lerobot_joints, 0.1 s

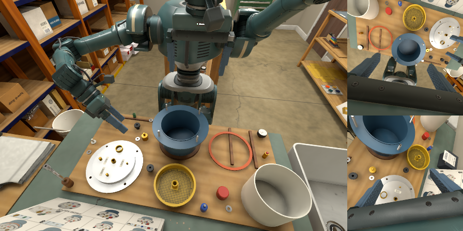R joints 68 64 -63 108 -71 70 -91, 447 -189 244, 8 62 -78, 74 48 46, 110. L joints 135 18 -103 83 -48 97 -117, 414 47 461, 0 0 -100, 0 -100 0, 110. Torso joints 484. Base. Camera 774 51 676, -67 -12 -74, -16 99 -1
{"right_j1.pos": 67.8, "right_j2.pos": 63.9, "right_j3.pos": -63.2, "right_j4.pos": 108.2, "right_j5.pos": -71.2, "right_j6.pos": 70.0, "right_j7.pos": -91.4, "right_grip.pos": 100, "left_j1.pos": 134.7, "left_j2.pos": 17.7, "left_j3.pos": -103.1, "left_j4.pos": 83.3, "left_j5.pos": -48.3, "left_j6.pos": 97.1, "left_j7.pos": -116.6, "left_grip.pos": 100, "t1.pos": 484.4, "forward.pos": 0.0, "left.pos": 0.0, "turn_left.pos": 0.0}

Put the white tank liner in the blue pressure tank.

{"right_j1.pos": 77.1, "right_j2.pos": 55.3, "right_j3.pos": -71.0, "right_j4.pos": 103.4, "right_j5.pos": -73.1, "right_j6.pos": 76.3, "right_j7.pos": -88.4, "right_grip.pos": 100, "left_j1.pos": 134.8, "left_j2.pos": 17.7, "left_j3.pos": -103.1, "left_j4.pos": 83.3, "left_j5.pos": -48.3, "left_j6.pos": 97.2, "left_j7.pos": -116.6, "left_grip.pos": 100, "t1.pos": 484.0, "forward.pos": -0.3, "left.pos": 0.3, "turn_left.pos": 0.0}
